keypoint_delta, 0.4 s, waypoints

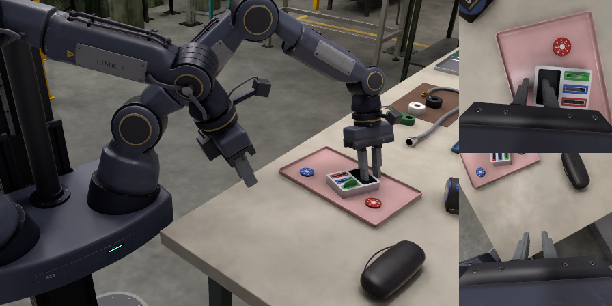R 30 451 699, 37 91 16, 39 0 -92, 22. L 340 612 950, 12 94 -32, -93 -1 -37, 24. Camera 638, 0 50 86, 100 0 0

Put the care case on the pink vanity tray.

R500500500501501500500501500 L489458503504501499503500500
